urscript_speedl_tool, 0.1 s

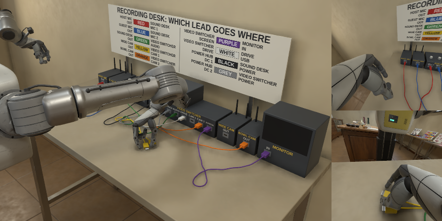R -79 731 1129, 10 91 -41, -97 0 -24, 17, tips 15 28 134, 17 74 135, 6 48 80, -11 43 72. L -564 517 1523, 42 91 -2, -5 0 -100, 7, tips 17 -34 122, 18 -68 123, 7 -47 80, -11 -43 71. Base. Camera 1609, 0 45 89, 100 0 0

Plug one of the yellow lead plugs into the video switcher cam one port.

speedl(in_tool([-0.059, 0.002, -0.020, 0.00, 0.00, 0.00]), a=5) # right
rq_move(214) # right
set_thumb([0.000, 0.000, 0.000]) # right
set_index([0.000, 0.000, 0.000]) # right
set_middle([0.000, 0.000, 0.000]) # right
set_ring([0.000, 0.000, 0.000]) # right
speedl(in_tool([0.000, 0.000, 0.000, 0.00, 0.00, 0.00]), a=5) # left
rq_move(238) # left
set_thumb([0.000, 0.000, 0.000]) # left
set_index([0.000, 0.000, 0.000]) # left
set_middle([0.000, 0.000, 0.000]) # left
set_ring([0.000, 0.000, 0.000]) # left
set_base([0.000, 0.000, 0.00])
